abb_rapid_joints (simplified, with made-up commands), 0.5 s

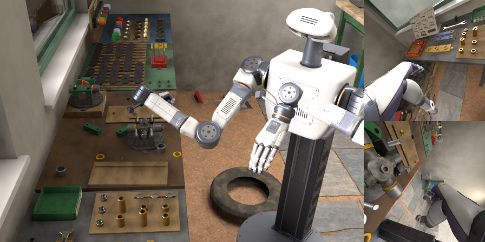R joints 56 -1 66 96 -112 -109 21, 269 -515 149, -45 48 -75, -73 -68 0, 32, tips 15 15 124, 15 79 126, 7 44 75, -10 40 66, -21 39 59. L joints 102 35 -80 123 70 -97 85, 476 73 302, 0 0 -100, -100 0 0, 96, tips 15 12 123, 21 -106 124, 4 -106 125, -13 -107 122, -28 -104 102. Torso joints 681. Base. Camera 1435 559 1085, -64 -56 -52, -66 75 1
T_ROB_R: MoveAbsJ [55.9,-1.4,66.4,95.6,-112.4,-109.3,20.8], v10, fine, tool0;
T_ROB_R: g_MoveTo 31.6;
T_ROB_R: Set_thumb [14.8,14.9,124.4];
T_ROB_R: Set_index [15.2,79.2,125.6];
T_ROB_R: Set_middle [6.5,43.8,75.1];
T_ROB_R: Set_ring [-9.9,39.9,65.8];
T_ROB_R: Set_little [-21.1,39.1,59.5];
T_ROB_L: MoveAbsJ [102.0,35.1,-80.3,123.0,70.2,-96.6,85.0], v10, fine, tool0;
T_ROB_L: g_MoveTo 96.0;
T_ROB_L: Set_thumb [15.1,12.0,123.1];
T_ROB_L: Set_index [21.1,-105.7,124.2];
T_ROB_L: Set_middle [4.0,-106.2,125.3];
T_ROB_L: Set_ring [-12.5,-106.9,121.6];
T_ROB_L: Set_little [-28.1,-104.4,102.2];
Set_torso [681.0];
Set_base [0.0,0.0,0.0];

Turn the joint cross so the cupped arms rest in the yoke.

T_ROB_R: MoveAbsJ [55.9,-1.4,66.4,95.7,-112.4,-109.3,20.8], v10, fine, tool0;
T_ROB_R: g_MoveTo 96.0;
T_ROB_R: Set_thumb [14.6,-12.2,122.8];
T_ROB_R: Set_index [23.4,105.7,124.0];
T_ROB_R: Set_middle [6.4,101.6,124.9];
T_ROB_R: Set_ring [-10.0,39.8,65.8];
T_ROB_R: Set_little [-21.4,39.1,58.8];
T_ROB_L: MoveAbsJ [102.0,35.1,-80.3,123.0,70.2,-96.6,85.1], v10, fine, tool0;
Set_base [-0.1,0.1,0.0];
